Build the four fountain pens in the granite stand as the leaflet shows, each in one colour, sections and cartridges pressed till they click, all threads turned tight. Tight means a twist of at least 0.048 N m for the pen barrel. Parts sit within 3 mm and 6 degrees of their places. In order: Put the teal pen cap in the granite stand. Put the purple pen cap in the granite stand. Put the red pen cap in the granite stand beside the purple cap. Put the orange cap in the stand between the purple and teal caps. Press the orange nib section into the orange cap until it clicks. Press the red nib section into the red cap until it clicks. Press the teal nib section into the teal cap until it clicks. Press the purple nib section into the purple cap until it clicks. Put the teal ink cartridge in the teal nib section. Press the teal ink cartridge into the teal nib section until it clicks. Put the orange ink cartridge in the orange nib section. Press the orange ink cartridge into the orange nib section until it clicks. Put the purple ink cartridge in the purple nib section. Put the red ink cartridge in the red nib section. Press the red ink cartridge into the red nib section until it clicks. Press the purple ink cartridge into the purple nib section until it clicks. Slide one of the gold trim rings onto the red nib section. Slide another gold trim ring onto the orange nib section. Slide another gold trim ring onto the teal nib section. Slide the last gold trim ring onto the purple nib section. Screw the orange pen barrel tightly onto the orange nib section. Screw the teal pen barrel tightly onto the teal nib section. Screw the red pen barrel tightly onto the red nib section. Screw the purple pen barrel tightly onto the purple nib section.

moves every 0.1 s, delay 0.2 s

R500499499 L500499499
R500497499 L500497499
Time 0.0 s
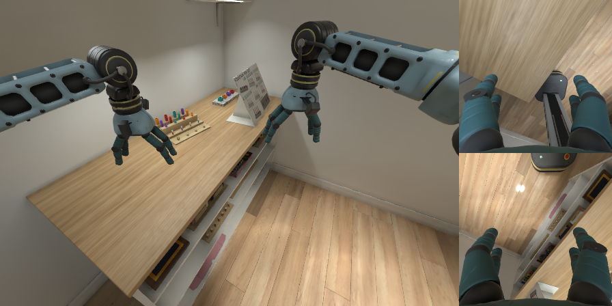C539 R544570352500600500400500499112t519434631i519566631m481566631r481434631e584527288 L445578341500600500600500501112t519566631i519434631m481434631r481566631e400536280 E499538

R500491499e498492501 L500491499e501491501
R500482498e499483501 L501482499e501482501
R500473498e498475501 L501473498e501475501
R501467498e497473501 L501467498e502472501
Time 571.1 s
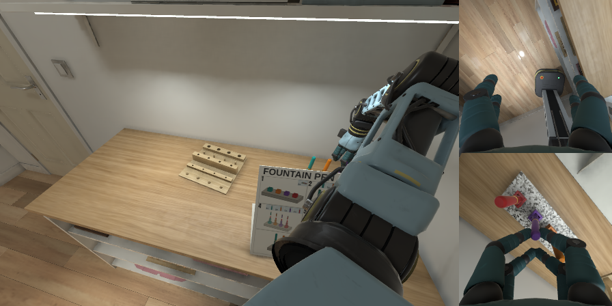C542 R614626376500600500414500449007t518489630i519512631m481505630r481495630e582531319 L381576269500600500570500571112t519566631i519434631m481434631r481566631e391534195 E454541

R503500500501522500500
R504500500500523500500
R504500500500523500500
R504500499500523500500
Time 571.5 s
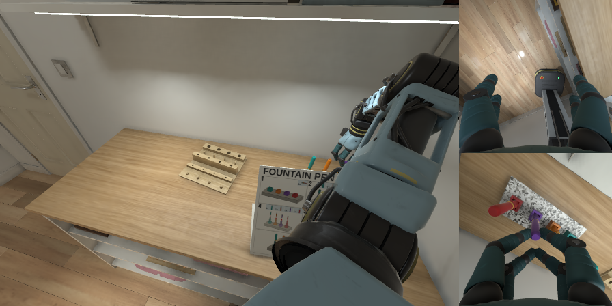C542 R615626377500600500404500473007t518489630i519512631m481505630r481495630e581532320 L381576270500600500570500571112t519566631i519434631m481434631r481566631e391534195 E454541

R504500499501523500500
R504500499500523500500
R504500499500523500500
R504500499500523500500
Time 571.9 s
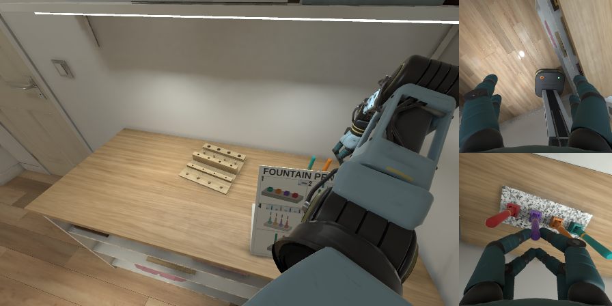C542 R616626377500600500400500500007t518489630i519512631m481505630r481495630e580532321 L381576270500600500570500571112t519566631i519434631m481434631r481566631e391534195 E454541

R504500498501523500500
R504500498501523499500
R503500497500522499500
R503500498500522500500
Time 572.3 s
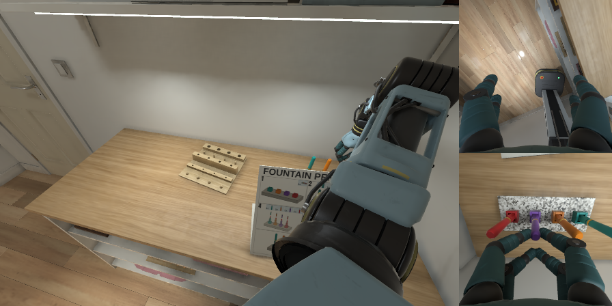C542 R617626377500600500404500527007t518489630i519512631m481505630r481495630e580533322 L381576270500600500570500571112t519566631i519434631m481434631r481566631e391534195 E454541

R504500497500523500500
R503500497500521500500t502524487i499461472
Ri499461472
R501500498i499461472
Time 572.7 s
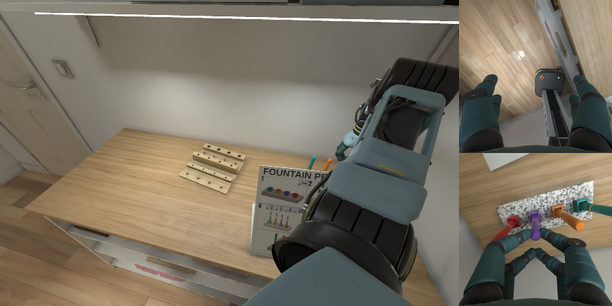C542 R619626376500600500416500554007t518489630i519512631m481505630r481495630e579533323 L381576270500600500570500571112t519566631i519434631m481434631r481566631e391534195 E454541

Ri499461472
Ri498461472
Rt500524487i498461472
Ri498461472
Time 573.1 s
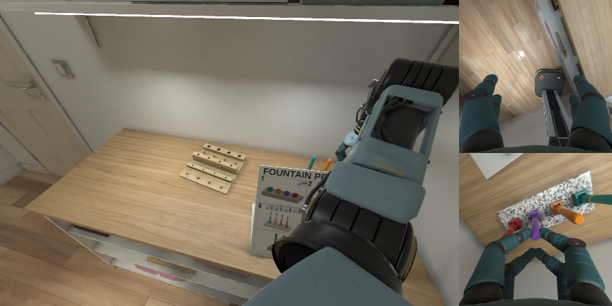C542 R619626376500600500419500558007t519488630i519512631m481505630r481495630e578533323 L381576270500600500570500571112t519566631i519434631m481434631r481566631e391534195 E454541

Ri498461472
R500499499501497500500i498461472
R499498500501490500500i498461472
R498498500500483500500i498461472
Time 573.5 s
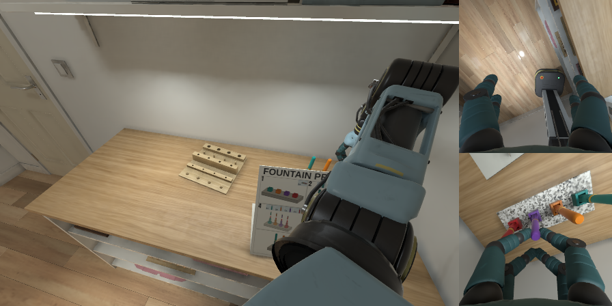C542 R619626376500600500419500558007t518489630i519512631m481505630r481495630e579533323 L381576270500600500570500571112t519566631i519434631m481434631r481566631e391534195 E454541

R497497500500479500500i498461471
R497496500500480500500t500515493i499474486m500477486r500523486
Rt500503499i500495498m500496498r500504498
R499496499500494500500t500498500i500502500m500502500r500498500
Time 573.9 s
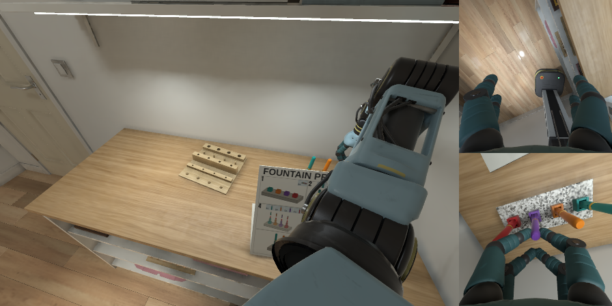C542 R618626376500600500409500542007t518488630i519512631m481505630r481495630e579533322 L381576269500600500570500571112t519566631i519434631m481434631r481566631e391534194 E454541

Rt500496500i500504500m500504500r500496500
R500497499t500494500i500505500m500509500r500491500
Rt500493500i500506499m500510500r500490500
Rt500497501i500503500m500509501r500491501
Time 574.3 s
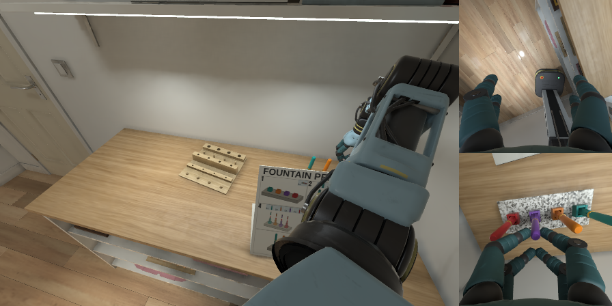C542 R618625376500600500406500534014t518485630i519515631m481508630r481492630e579532322 L381576269500600500570500571112t519566631i519434631m481434631r481566631e391534194 E454541

Rt500500501
hold
Rm500502500
R500495498t500490500i500510500m500511500r500489500
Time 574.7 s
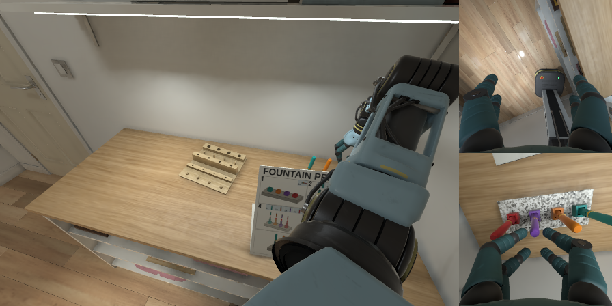C542 R618624376500600500406500534021t518481631i519519631m481517631r481483631e579532322 L381576269500600500570500571112t519566631i519434631m481434631r481566631e391534194 E454541

R500487498t500488500i500512500m500513500r500487500
R500477498
R500469498
R500465499
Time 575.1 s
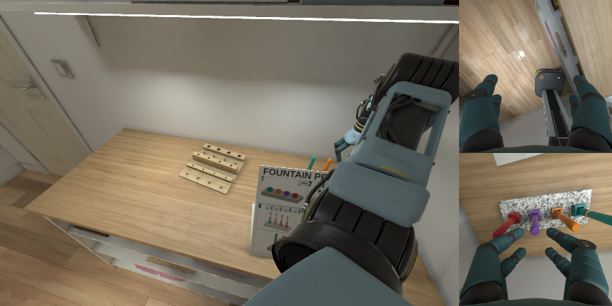C542 R618621376500600500406500534041t518471631i519528631m481528631r481472631e578530321 L381576269500600500570500571112t519566631i519434631m481434631r481566631e391534194 E454541

R500463499
R500464499
R500467498
R500473498
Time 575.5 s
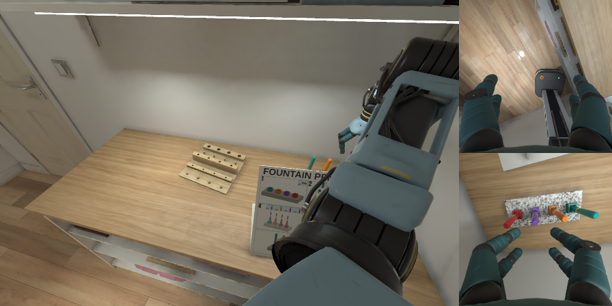C542 R618609377500600500406500534045t518470631i519530631m481530631r481470631e577524319 L381576269500600500570500571112t519566631i519434631m481434631r481566631e391534195 E454541

R500483498
hold
hold
hold
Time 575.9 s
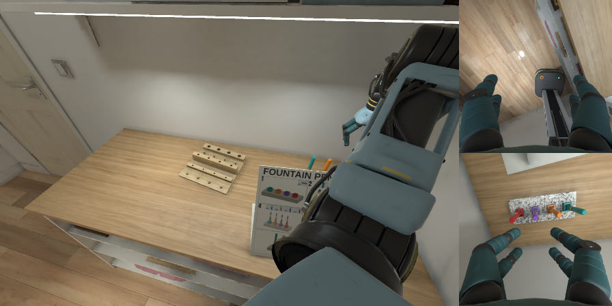C542 R618602376500600500406500534045t518470631i519531631m481530631r481470631e576521317 L381576269500600500570500571112t519566631i519434631m481434631r481566631e391534195 E454541

hold
hold
hold
hold
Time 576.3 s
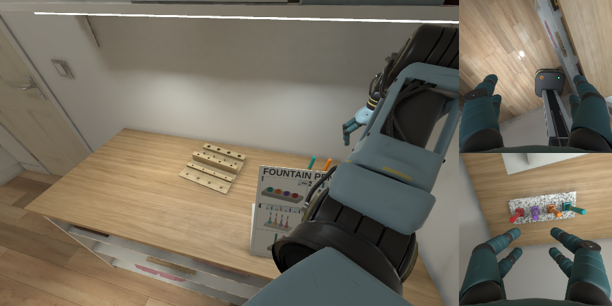C542 R618602376500600500406500534045t518470631i519531631m481530631r481470631e576522317 L381576269500600500570500571112t519566631i519434631m481434631r481566631e391534194 E454541

hold
hold
hold
hold
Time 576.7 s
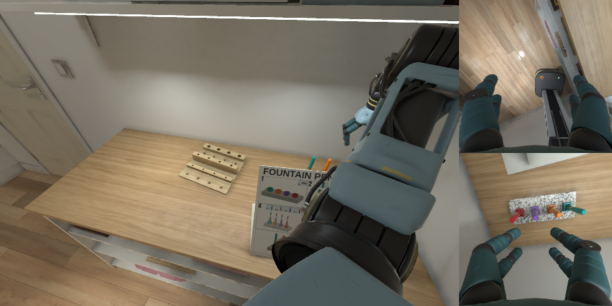C542 R618602376500600500406500534045t518470631i519531631m481530631r481470631e576522317 L381576269500600500570500571112t519566631i519434631m481434631r481566631e391534194 E454541

done
